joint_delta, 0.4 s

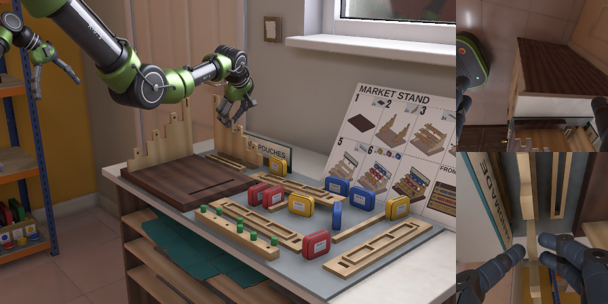R joints 8 36 62 11 -53 -160, 777 -250 998, 16 39 -91, -93 38 0, 14, tips 0 -16 145, 12 15 147, -12 15 147. L joints 21 18 105 37 -85 158, 608 297 1090, 10 -28 -95, 95 -26 18, 126, tips 0 75 145, 12 -74 147, -12 -74 147. Torso joints 736. Base. Camera -546 -983 1419, 82 46 -33, 48 -88 -3

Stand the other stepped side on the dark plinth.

R500500499500501500486t500509498i500493498m500493498
